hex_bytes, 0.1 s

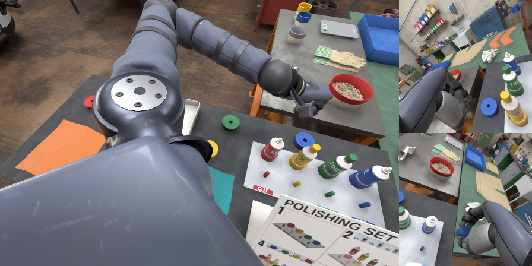R 611 360 98, -9 99 6, 59 1 80, 17, tips 15 31 124, 24 62 125, 6 62 125, -10 43 56, -22 42 51. L 335 417 325, 34 94 -1, -92 33 -23, 0, tips 21 -44 80, 17 -48 125, 6 -44 75, -10 -40 66, -22 -38 60. Base. Head 65 58. Camera 1498, 0 85 53, 100 0 0

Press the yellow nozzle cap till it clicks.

8948698837F880D83CFA7800800800800800800800800800800800800800800800800800800800800800FFF800800800800800800800800800800800800800800800800800800800800
